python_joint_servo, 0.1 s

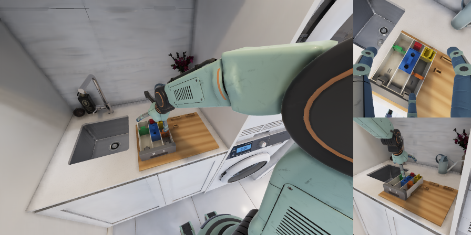R joints -17 2 115 -1 21 107, 499 154 193, 54 19 -82, 5 -98 -19, 142, tips 0 -82 147, 71 41 147, -71 41 147. Torso joints 274. Base. Head -18 43. Camera 51 184 609, 69 -22 -69, -31 -95 0
arm.servo_j([-0.290, 0.027, 2.010, -0.015, 0.366, 1.867])
arm.gripper.move(0.142)
arm.move_thumb(0.000, -0.082, 0.147)
arm.move_index(0.071, 0.041, 0.147)
arm.move_middle(-0.071, 0.041, 0.147)
torso.move(0.274)
base.move(0.000, 0.000, 0.000)
head.move(-0.315, 0.759)

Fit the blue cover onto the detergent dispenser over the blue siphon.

finish()
